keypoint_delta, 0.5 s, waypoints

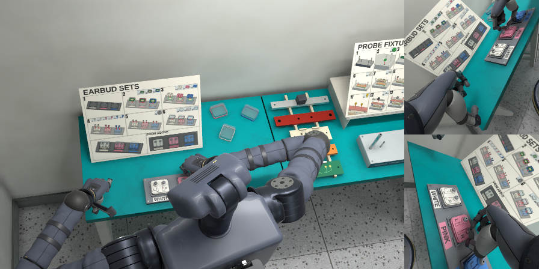R 83 1626 781, 0 100 -3, -77 2 63, 0, tips 18 35 106, 19 57 107, 7 44 69, -10 41 61, -21 40 55. L -218 1581 666, 0 100 0, -33 0 -94, 32, tips 16 -14 108, 16 -79 109, 6 -43 74, -10 -40 66, -21 -39 60. Base. Camera 1659, 6 86 51, 100 -7 0

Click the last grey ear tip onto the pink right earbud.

R500501500496501504503501498t501501499i501499500m500500501r500500500l501499501 L500500500501501505498501496t500500500i500500500m500500500r500500500l500500500 B500500500
